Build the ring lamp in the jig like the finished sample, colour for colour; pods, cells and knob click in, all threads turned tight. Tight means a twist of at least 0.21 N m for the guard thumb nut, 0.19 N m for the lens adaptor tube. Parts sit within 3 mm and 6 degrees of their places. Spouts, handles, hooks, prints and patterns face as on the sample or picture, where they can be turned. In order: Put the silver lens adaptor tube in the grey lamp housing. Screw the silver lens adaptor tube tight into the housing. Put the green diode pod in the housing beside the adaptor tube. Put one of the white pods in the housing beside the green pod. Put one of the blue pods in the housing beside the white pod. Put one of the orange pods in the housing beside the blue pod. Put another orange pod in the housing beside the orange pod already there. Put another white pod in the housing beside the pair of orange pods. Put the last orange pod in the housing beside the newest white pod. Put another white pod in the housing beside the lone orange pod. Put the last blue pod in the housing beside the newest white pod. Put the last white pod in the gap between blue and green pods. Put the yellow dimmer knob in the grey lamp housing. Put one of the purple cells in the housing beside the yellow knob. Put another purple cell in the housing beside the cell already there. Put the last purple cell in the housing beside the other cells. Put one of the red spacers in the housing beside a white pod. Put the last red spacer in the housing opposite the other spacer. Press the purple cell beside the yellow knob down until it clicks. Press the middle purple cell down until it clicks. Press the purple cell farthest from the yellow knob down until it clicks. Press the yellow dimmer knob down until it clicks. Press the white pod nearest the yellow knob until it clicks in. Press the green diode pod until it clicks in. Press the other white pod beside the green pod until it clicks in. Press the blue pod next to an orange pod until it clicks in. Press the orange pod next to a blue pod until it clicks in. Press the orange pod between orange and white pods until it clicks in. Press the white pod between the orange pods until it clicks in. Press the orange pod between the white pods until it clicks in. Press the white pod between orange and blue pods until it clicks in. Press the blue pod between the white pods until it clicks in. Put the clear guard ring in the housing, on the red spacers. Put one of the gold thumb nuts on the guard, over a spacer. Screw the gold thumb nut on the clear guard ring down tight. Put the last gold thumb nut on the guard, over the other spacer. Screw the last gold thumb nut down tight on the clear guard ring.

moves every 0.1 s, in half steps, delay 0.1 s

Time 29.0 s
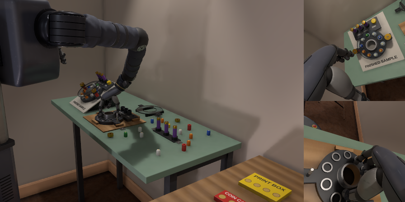C517 R442622598500600501405500470042t515507624i515586626m506543574r490540566l479540559e476531547 L366565634500600500434501425096t515512623i521394624m504394625r487393622l472396602e272523593

R500500497499396499500e410546535
R497498500499396499500e410544526
R497500497499400499500e422538519
R497500497499430499500
R499498499500470500500
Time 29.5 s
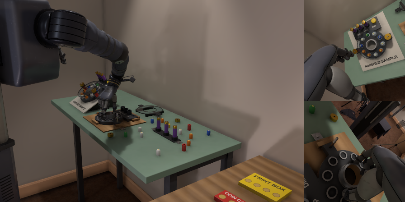C517 R442623598500600500465500406042t515507624i515586626m506543574r490540566l479540559e456541554 L366565634500600500434500425096t515512623i521394624m504394625r487393622l472396602e272523593

R499498501
hold
hold
hold
hold
hold
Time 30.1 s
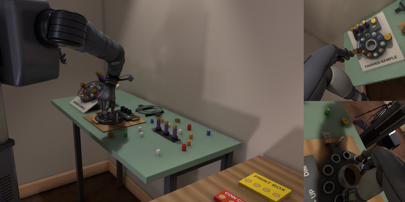C517 R442623598500600500472500404042t515507624i515586626m506543574r490540566l479540559e455541554 L366565634500600500434501425096t515512623i521394624m504394625r487393622l472396602e272523593

hold
R499502499
hold
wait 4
Re497488506
hold
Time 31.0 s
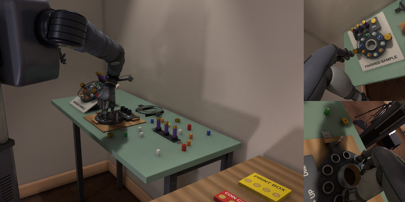C517 R442623598500600500471500404042t515507624i515586626m506543574r490540566l479540559e455540555 L366565634500600500434500425096t515512623i521394624m504394625r487393622l472396602e272523593

R500498500e494482509
Rt500504500i499496500
R503498500500502500500
R501500499500506500500t501504500i500496500
R501500499500506500500t500504500i500496500
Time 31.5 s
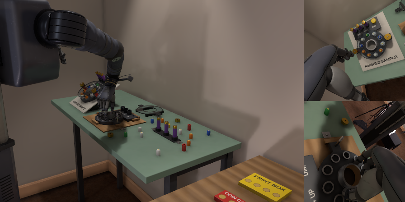C517 R442623598500600500471500404038t515510624i515583626m506543574r490540566l479540559e455538555 L366565634500600500434501425096t515512623i521394624m504394625r487393622l472396602e272524593

R501500499500506500500i500496500
R500500500500508500500t500503500i500501500
R500500500500512500500i501497500
R500500500500516500500t501509499i501490499m500500498r500500498l500500499
R500500500500528500500t502515498i502483497m500500497r500500497l500500497
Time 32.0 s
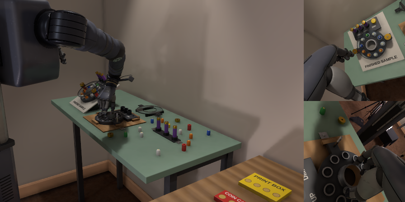C517 R442623598500600500462500407034t514513624i515581626m506543574r490540566l479540559e457538555 L366565634500600500434501425096t515512623i521394624m504394625r487393622l472396602e272524593

R500500500500544500500t502516498i501482497m500500497
R501500499500566500500t502518497i501481497m500500497r500500497
R501500499501588501500m500500497r500500497l501501498
R501500499501602501500m500500497l501501498e599478454
R501498499500606500500m500500497r500501497l501501498
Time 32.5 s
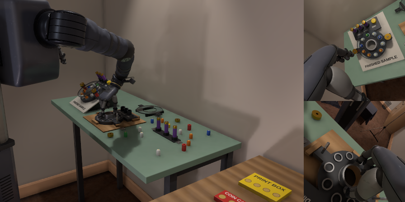C517 R442623598500600500418500443032t514514624i515579625m506544569r490540561l479540555e474535547 L366565634500600500434501425096t515512623i521394624m504394625r487393622l472396602e272523593

R501500499500608500500m500500497l500500498
R500500500501608501500
R500498500503608500500t503517498m500500497r500501497l500500498
R500500500503608500500
R500500500501584501500
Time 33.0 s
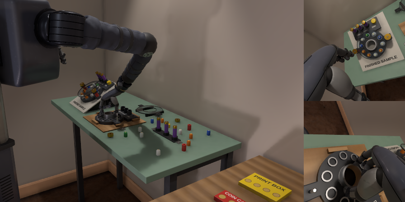C517 R442623598501600500407501538032t514514624i515579625m506544565r490541558l478541552e492525534 L366565634500600500434500425096t515512623i521394624m504394625r487393622l472396602e272523593

R501498499501548501500m500501498r500501499l500501499
R500500500500524500500
R500500500500516500500
R501498499500516500500
R501500499500516500500
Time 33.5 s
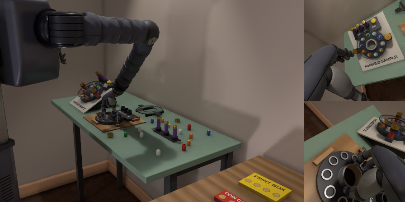C517 R442623598500600500428500569033t515514624i515579625m506545563r490542556l478542551e490516537 L366565634500600500434500425096t515512623i521394624m504394625r487393622l472396602e272523593

R500500500500516500500
R500498500500516500500
R500498500501516499500
R499498501501516501500
R500498500500516500500e497494503
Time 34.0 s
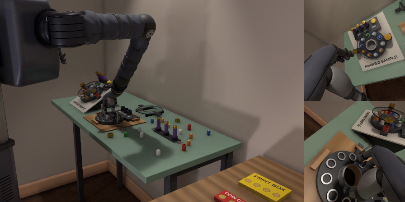C517 R442623598500600500439500579033t515514624i515579625m506545563r490542556l478542551e486511541 L366565634500600500434500425096t515512623i521394624m504394625r487393622l472396602e272523593

R501498499500516500500
R501500499499518499500
R500500500500538500500e492492506
R499498501503572500500e497506503 Le500504500
R500498500500598500500e514536489
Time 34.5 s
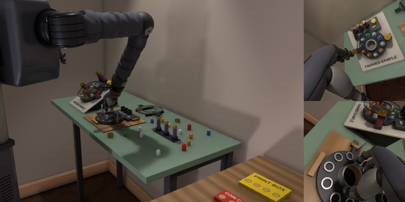C517 R442623598500600501462499592033t515513624i515578625m506545563r490542556l478542551e485511542 L366566634500600500434500425096t515512623i521394624m504394625r487393622l472396602e272525593

R500500500500606500500e524580476
R500502497500608500500t502520497i501484497r500501499e518612470
R501500496500608500500
R501500499500608500500
R500500500501608499500
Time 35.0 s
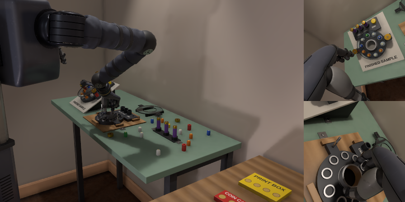C517 R442623598499600500555500584033t515514624i515579625m506545563r490543556l478542551e485533540 L366565634500600500434500425096t515512623i521394624m504394625r487393622l472396602e272524593

R500500500500608497500e438554529
R500500500499608499500
R501498501500606500500e434544525
R501500499501606499500e437530524
R501500499500582497500
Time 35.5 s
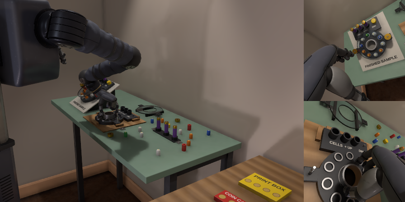C517 R442623598499600500600501499033t515514624i514579625m506545563r490543556l478542551e468546546 L366565634500600500434500425096t515512623i521394624m504394625r487393622l472396602e272524593

R499498499499540499500
R500500500500510500500
hold
hold
R500498500500496500500t501509499i501491499
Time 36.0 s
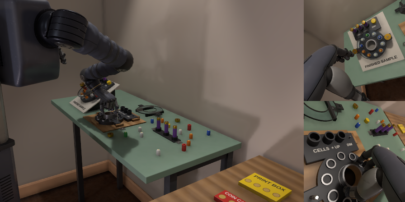C517 R442623598500600500596500472033t515514624i514579625m506545563r490543556l478542551e465547547 L366565634500600500434501425096t515512623i521394624m504394625r487393622l472396602e272524593

R500498500500492500500t499500500i500500501
R500500500500484500500t500498500i500501500
R501500499500472500500t499497500i500502500
R501500499500440500500t499496500i500503500e534474494
R501500501501410499500t500495500i501505500m500499503r500499502l500499501
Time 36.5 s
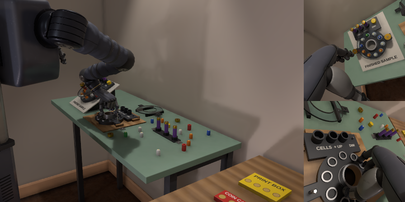C517 R442623598500600500599500489037t515512624i514582625m506545563r490543556l478542551e469545546 L366565634500600500434501425096t515512623i521394624m504394625r487393622l472396602e272524593

R500498500500396500500i501503500m500499506r500496503l500500503e561454481
R500500497499392501500t500498500m500500507r500498506l500499503e565466468
R501500499500392500500m500500506r500499504l501498506
R501500499501394501500m500500505r500500503
R500498500501394501500m500500504r500501504l500500503
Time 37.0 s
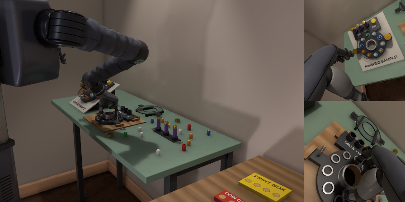C517 R442623598501600500565500576042t515507624i515586625m506544571r490540561l478540556e486534538 L366565634500600500434501425096t515512623i521394624m504394625r487393622l472396602e272524593

R500500500500392500500l500500502e549446467
R500500500499392501500r500500502e539456469
R501498501499400501500m500500501r500500502
R503498503501438501500
R503498503501478501500r500500501
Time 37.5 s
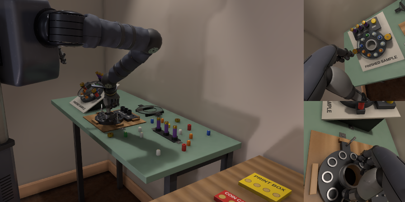C517 R442623597501600500477500597042t515508624i515586625m506544574r490541565l478539559e494523532 L366565634500600500434501425096t515512623i521394624m504394625r487393622l472396602e272523592

hold
hold
hold
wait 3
R500502500
hold
